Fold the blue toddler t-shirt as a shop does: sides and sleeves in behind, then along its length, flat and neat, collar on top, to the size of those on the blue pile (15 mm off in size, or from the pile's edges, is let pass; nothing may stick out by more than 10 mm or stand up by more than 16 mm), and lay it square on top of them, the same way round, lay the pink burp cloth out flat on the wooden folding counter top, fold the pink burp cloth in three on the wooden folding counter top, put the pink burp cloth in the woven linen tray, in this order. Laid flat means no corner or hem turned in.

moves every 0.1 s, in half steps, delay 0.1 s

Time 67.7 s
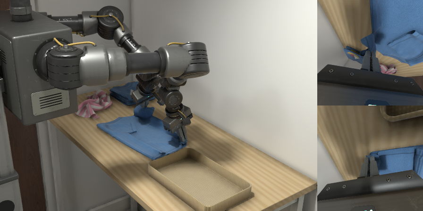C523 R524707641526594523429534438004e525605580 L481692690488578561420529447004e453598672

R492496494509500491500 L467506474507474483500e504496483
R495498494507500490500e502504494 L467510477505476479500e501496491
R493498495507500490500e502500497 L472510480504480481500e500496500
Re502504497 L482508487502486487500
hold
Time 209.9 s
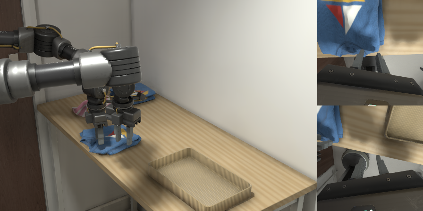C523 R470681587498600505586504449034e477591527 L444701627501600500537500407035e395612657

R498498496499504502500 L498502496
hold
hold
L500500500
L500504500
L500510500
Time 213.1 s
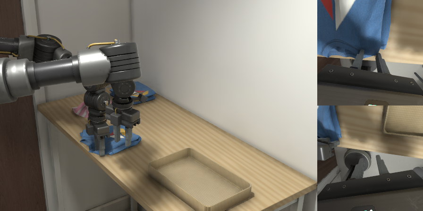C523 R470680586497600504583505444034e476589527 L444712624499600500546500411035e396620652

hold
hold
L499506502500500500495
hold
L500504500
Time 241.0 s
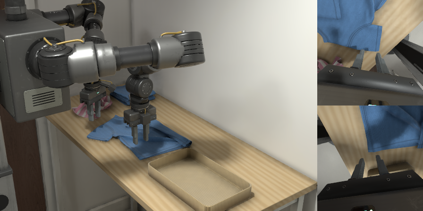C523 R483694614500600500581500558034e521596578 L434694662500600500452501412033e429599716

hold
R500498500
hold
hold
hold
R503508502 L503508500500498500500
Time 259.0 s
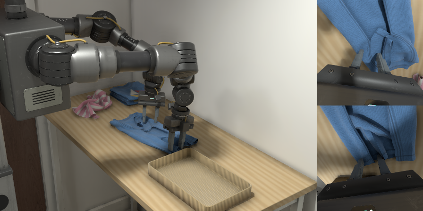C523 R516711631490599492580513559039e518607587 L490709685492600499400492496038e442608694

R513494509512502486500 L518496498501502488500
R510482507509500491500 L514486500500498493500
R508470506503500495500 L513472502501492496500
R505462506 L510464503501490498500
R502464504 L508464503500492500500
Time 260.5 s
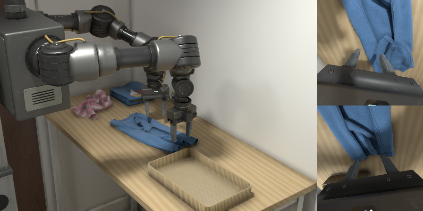C523 R521702636500600499577501563070e519601585 L495700683501600499402500479058e441603697

R505506506 L496494478496470499500
R504508505500496500500 L496494475496468499508
R502516501 L496494475497468500500
R502520501500498500500 L497492476497470500507
R502522501 L498492479498474499500
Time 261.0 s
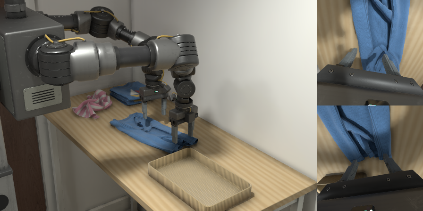C523 R523705638499600499574501568073e518602587 L494699677502600496412500453074e440604698

R500520503501498498500 L497494480497476498504
R499518502500496500500 L496496485497480498500
R499516502 L496498488497484500500
L499498494499490502500
hold
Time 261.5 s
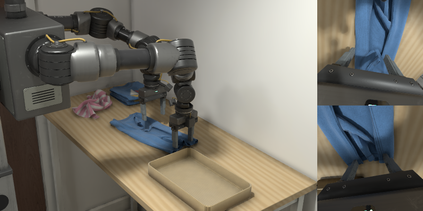C523 R523710638499600499572501569073e517605589 L494697673504600494423499436085e439605700

hold
hold
R500500500
hold
R500502500
R500502500
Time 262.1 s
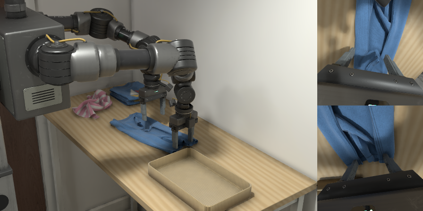C523 R523710638499600499572501569073e517606589 L494697673503600494424499435085e440605699

R500504500
hold
R500504500
hold
R498504499
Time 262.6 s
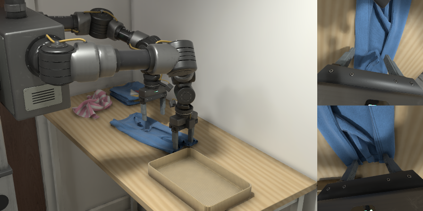C523 R523711638499600499572501569073e516606589 L494697672503600494424499435085e440605699

hold
hold
R498502499500500500505
R497502498
R496502495500500500510
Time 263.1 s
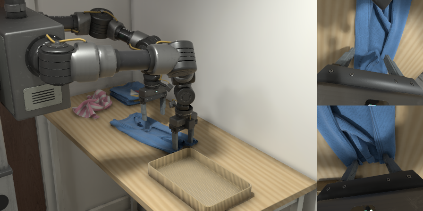C523 R523712638499600499572501569077e516607589 L494697672503600494424499435085e440605699

R496502495
R495502497500500500505
R495502497
R495502497500500500506
R493502495
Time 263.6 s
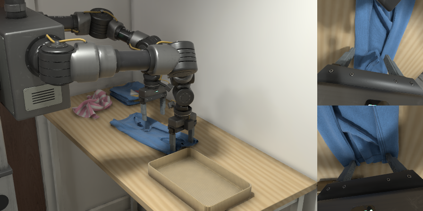C523 R522712637500600499572501569094e517607588 L494697672503600494424499435085e440605699

R493502495500500500505
R496502495
R498502496
hold
hold
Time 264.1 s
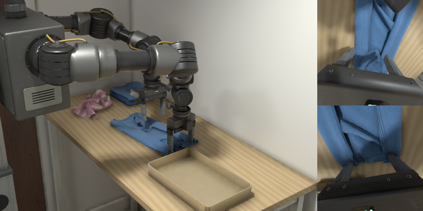C523 R521712636500600500572500569099e517606587 L494697672504600494424499435085e440605699

hold
R498490499
R498478499
R500466500
R501458498500500500497
R499454492500502500500
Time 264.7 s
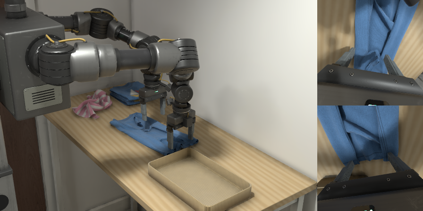C523 R521707636500600500572500569099e518604586 L494697672503600494424499435085e440605699

R497452483500504500496
R493452468500504500500 L500504497
R490450456500504500497 L500510493
R487450442499504502500 L500514490502498501500
R485450438499506502500 L500516490503498502503
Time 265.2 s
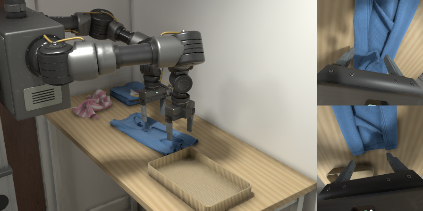C523 R519694629500600500574500567092e521596578 L494698672503600494424499435085e440606699

R483458437500506500500e511464439 L501518488503498502500
R481464437500504500495 L499522487503498500503
R473468434499504502500 L499524487503496500500
R466472434499506502500 L500524486503496502500
R459476427 L500522486
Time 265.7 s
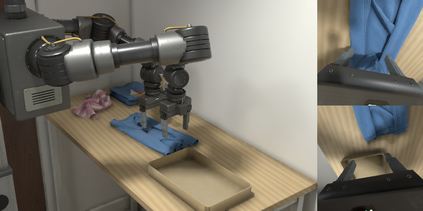C523 R514684612500600500577500563087e524587561 L494704669502600497426500433090e441610695

R452478422500504500495 L500522486503498502503
R449482423499504502500e501484437 L501520488
R450484425499506502500e497486446 L500518490503498502500
R456486437499506502500 L500514493
R464488450 L500512493502498501500
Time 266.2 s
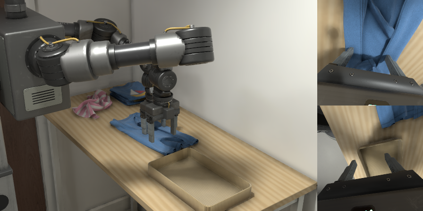C523 R502679593500600500580500560082e525584545 L494709666500600499427499432093e443614689

R481492472499502502500 L500508497
R494498491500502500497
hold
hold
hold
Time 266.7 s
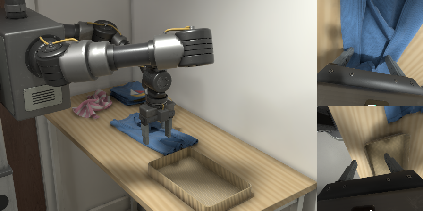C523 R499678588500600500581500558079e524583540 L494710665500600500428500431093e444615687

hold
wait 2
L500502500
hold
L500502500
L500502500
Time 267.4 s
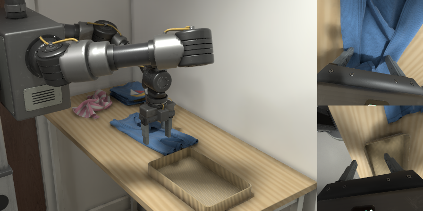C523 R499678588500600500581500558079e524583540 L494711665500600500428500431093e444615687

L500504500
L500504500
L500504500
L498502499500502500500
L498502499500508500500
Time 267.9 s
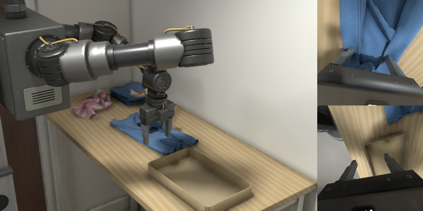C523 R499678588500600500581500558079e524583540 L494711665500600500428500431093e444616686

L497502500500512500500
L496502499500516500500
L492502497500518500500
L491502496500520500500
L491502496500522500500
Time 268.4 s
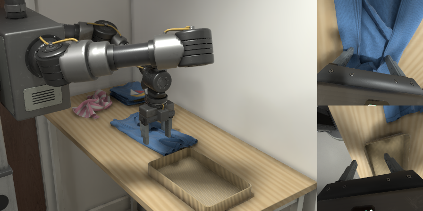C523 R499678588500600500581500558079e524583540 L493712664500600500420500439093e444615687

L489502495500524500500
L487502494500526500500
L486502492500526500500
L483502493499528502500
L481504492499530502500
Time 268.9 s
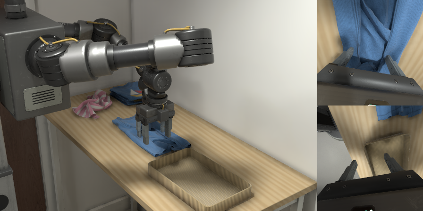C523 R499678588500600500581500558079e524583540 L491712663500600500409500458093e443614689

L481502492500532500500
L480502491500534500500
L478502489500534500500
L478502489500534500500
L475504490500534500500
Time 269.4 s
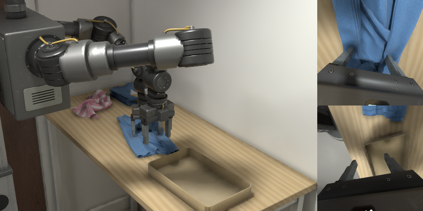C523 R499678588500600500581500558079e524583540 L486712661500600500401500484093e443612691

L475502490499536502500
L474502489499536502500
L474502489500536500500
L474502489500536500500
L475502487500536500500
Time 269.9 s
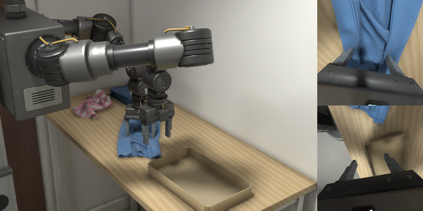C523 R499678588500600500581500558079e524583540 L480712658500600500401500515093e442610693

L473502486500534500500
L473502486499534502500
L474502489499532502500
L474502489500532500500
L474502489500532500500
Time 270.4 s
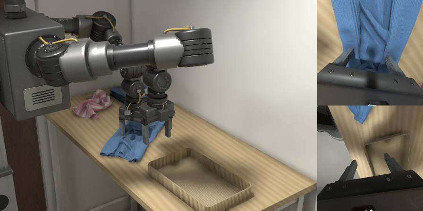C523 R499678588500600500581500558079e524583540 L474712654500600500410500544093e442608694

L475502487500530500500
L476502488500528500500
L478502489500526500500
L478502489499526502500
L480502491499524502500
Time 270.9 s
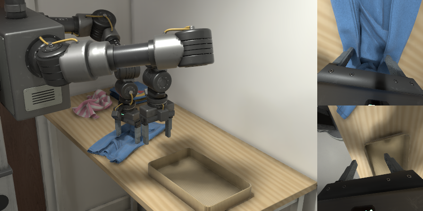C523 R499678588500600500581500558079e524583540 L468712652500600500424500565093e442606694

L481502492500522500500
L483504490500520500500
L484502491500516500500
L486502492500514500500
L491502496500510500500
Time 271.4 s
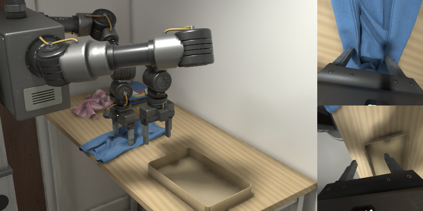C523 R499678588500600500581500558079e524583540 L463712649500600500437500578093e442606694

hold
hold
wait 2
L498504499500502500500
L497504500500506500500
L494504501499508502500
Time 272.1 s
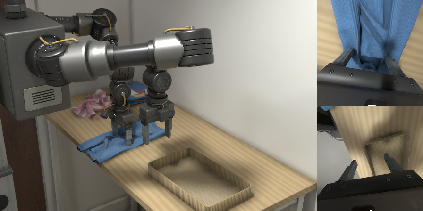C523 R499678588500600500581500558079e524583540 L462712649500600500441500581093e442605693

L494502501499508502500
L493502503500510500500
L495504504500510500500
L495502504500510500500
L495502504500510500500
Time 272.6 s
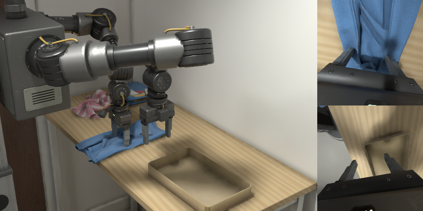C523 R499678588500600500581500558079e524583540 L461712649500600500448500585093e442605694

L495504504500508500500
L496502502500506500500
hold
hold
hold
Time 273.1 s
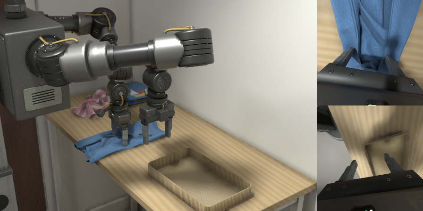C523 R499678588500600500581500558079e524583540 L460712649500600500453500589093e442605694

L499502502
L499496502
L499486502
L499474502
L500464500
L500462503501492498500
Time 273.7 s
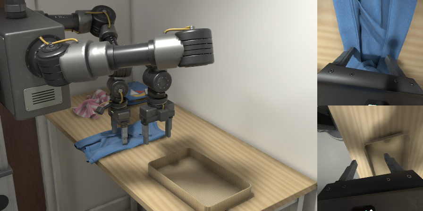C523 R499678588500600500581500558079e524583540 L460708650500600500454500589093e442603695

L501464506499478494500
R499500504 L500468514499466492500
R501502513505498496500 L498468523499460492500
R502502521509498494500 L494468533499460492497
R503502524511500495500 L495466538499462492500
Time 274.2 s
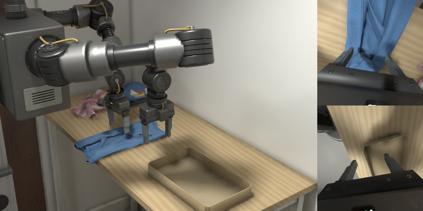C523 R499679590501600502581498559079e524583540 L460699653506600500434504575093e440597700

R502504528511500495497 L494468543499462492500e475472539
R501506533510498493497 L493470544499460492500
R502506536510498493500 L493472544499460492497
R502506538509498494500 L496476544499462492500
R506506541511500495500 L498480540499462492500
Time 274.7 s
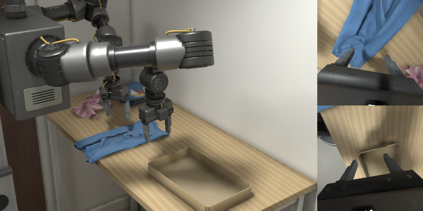C523 R499680598506599511580488559076e525585543 L458691664513599502413511547087e433591711

R504506542512500494500 L500484534499462492500
R504506542512500494500 L501486530497462490496
R504506542509498494500 L504490525494466488500
R505506545509498494497e501506526 L507492522492468487500
R504506547511498495500e499504529 L508494523492470487500
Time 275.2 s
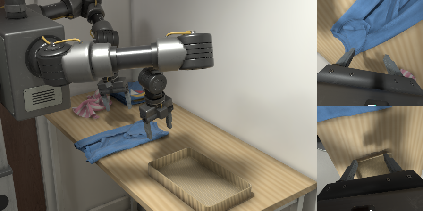C523 R501681609511597520579479558076e525588549 L459688672521598504404521517083e426589718

R503506544512500494500e500510524 L511494523490470486496
R504506542512500494500 L512494521490470486500
R503506541510498493500 L513494519490468486500
R504506540509498494500 L513494519490468486500
R504504540511500495500 L512496518490470486495e480502518
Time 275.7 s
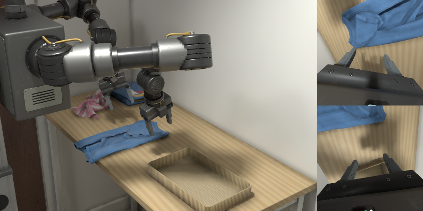C523 R502683620516594529576470557073e525591556 L462686677532595503406532488079e420591725

R505504538512500494497 L511496520490470486500
R503504534512498494500 L513496516490470486500
R504504530509498494500 L511496515492470487500
R504502525509498494500 L510496514492470487496
R501502523512500494500 L509496511490470486500
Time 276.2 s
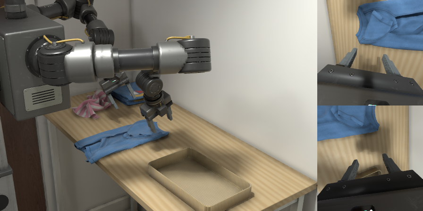C523 R503684629520591537574461554070e525595559 L465685682542590506418541461070e416592729

R501502516 L506496509491476489500
R500500507504500498500
L500500500498496499500
hold
L500500500
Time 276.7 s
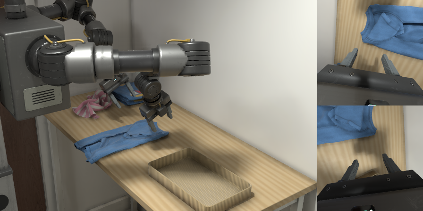C523 R503684631522588542573457552070e525597560 L466685683547588508427544448070e414594730

hold
B493500500
B481500500
B467500500
B455500500
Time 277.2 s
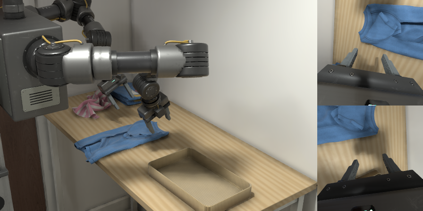C523 R500685629522588541574457553070e522597558 L463685681546588507426543448070e411594728

B445500500
B440500500
B437500500
B439500500
B442500500
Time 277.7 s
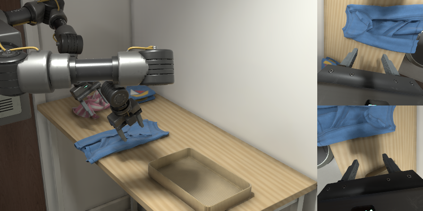C523 R474684611522588542573457552070e499597541 L437684663547588508427544448070e388594712

B449500500
B460500499
B474500499
B487500500
hold
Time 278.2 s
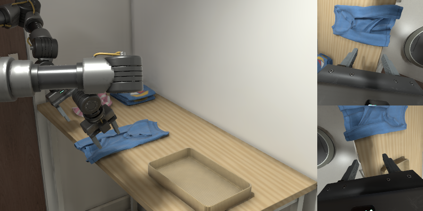C523 R456684598523588542573456552070e479597527 L419684650547588508427544448070e369594698

hold
hold
hold
hold
hold
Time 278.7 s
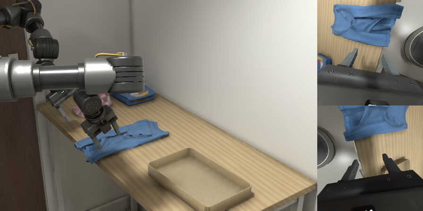C523 R456684599522588542573457552070e479597527 L419685651547588508427544448070e368594697

hold
R490508510503500495500 L502508494503500495500
R476512517509500491500 L502512484505500489500
R462520522511498488500 L500518473508502486500
R458522529511498488500 L500522468508502486500
